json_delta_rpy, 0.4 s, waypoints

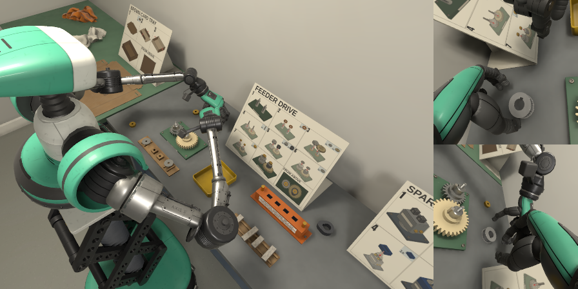R 471 -55 137, 33 10 -94, 40 89 23, 10, tips 15 29 125, 15 65 125, 6 43 72, -10 41 65, -22 39 59. L 564 32 64, 1 0 -100, -53 84 -1, 65, tips 15 -7 124, 24 -87 125, 6 -87 126, -10 -40 66, -21 -39 60. Base. Camera -30 -687 938, 43 51 -75, 76 -65 0

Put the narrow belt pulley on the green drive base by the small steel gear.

{"right": {"position": {"x": 29.6, "y": -37.3, "z": 4.6}, "rotation": {"roll": 4.3, "pitch": -3.7, "yaw": -8.5}, "grip": 0.11, "thumb": {"thumb_x": 0.1, "thumb_y": 0.5, "thumb_z": -0.5}, "index": {"index_x": -0.1, "index_y": -0.3, "index_z": -0.1}, "middle": {"middle_x": -0.1, "middle_y": 0.0, "middle_z": 2.0}, "ring": {"ring_x": 0.0, "ring_y": 0.0, "ring_z": -0.1}, "little": {"little_x": 0.3, "little_y": 0.0, "little_z": 0.0}}, "left": {"position": {"x": 0.5, "y": -2.1, "z": -14.8}, "rotation": {"roll": -0.1, "pitch": -0.2, "yaw": 0.4}, "thumb": {"thumb_x": 0.1, "thumb_y": 0.3, "thumb_z": 0.0}, "index": {"index_x": 0.0, "index_y": -0.2, "index_z": 0.0}, "middle": {"middle_x": 0.0, "middle_y": 0.3, "middle_z": 0.0}, "little": {"little_x": 0.2, "little_y": 0.0, "little_z": 0.1}}, "base": {"forward": 0.2, "left": 0.3, "turn_left": 0.0}}
